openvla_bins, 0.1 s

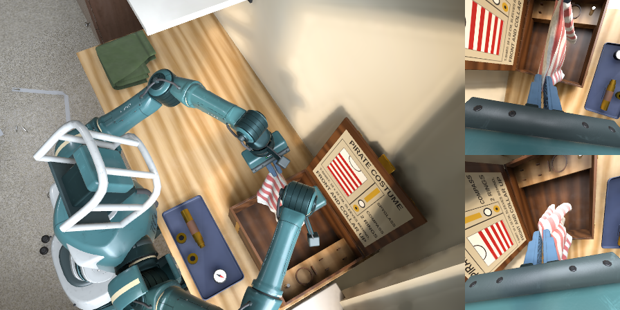R 184 152 1008, 21 29 93, -85 52 2, 5. L 119 42 1059, 36 52 77, -85 53 3, 6. Base. Camera 1284, 5 -44 -90

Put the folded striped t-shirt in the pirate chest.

136 128 131 130 130 126 0 136 128 130 128 128 128 13 128 128 128
